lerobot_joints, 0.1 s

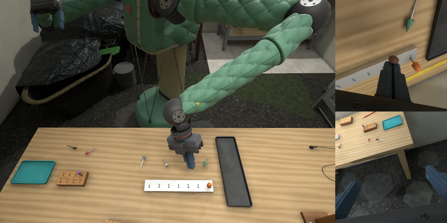R joints 64 37 -42 139 -112 88 43, 583 -24 1128, 47 57 -67, 71 -70 -10, 110. L joints 38 103 -58 120 56 -74 49, 515 765 867, 15 51 -84, -35 83 44, 2. Torso joints 594. Camera 741 901 1473, -43 -47 -77, -72 69 -2
{"right_j1.pos": 63.8, "right_j2.pos": 37.0, "right_j3.pos": -41.8, "right_j4.pos": 138.7, "right_j5.pos": -112.4, "right_j6.pos": 88.3, "right_j7.pos": 42.9, "right_grip.pos": 100, "left_j1.pos": 38.5, "left_j2.pos": 103.4, "left_j3.pos": -57.9, "left_j4.pos": 119.7, "left_j5.pos": 55.9, "left_j6.pos": -73.6, "left_j7.pos": 49.1, "left_grip.pos": 2, "t1.pos": 593.6}

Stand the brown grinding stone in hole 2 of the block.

{"right_j1.pos": 63.8, "right_j2.pos": 37.0, "right_j3.pos": -41.8, "right_j4.pos": 138.7, "right_j5.pos": -112.4, "right_j6.pos": 88.3, "right_j7.pos": 42.9, "right_grip.pos": 100, "left_j1.pos": 35.6, "left_j2.pos": 104.1, "left_j3.pos": -57.0, "left_j4.pos": 120.5, "left_j5.pos": 49.6, "left_j6.pos": -72.2, "left_j7.pos": 33.2, "left_grip.pos": 0, "t1.pos": 593.6}
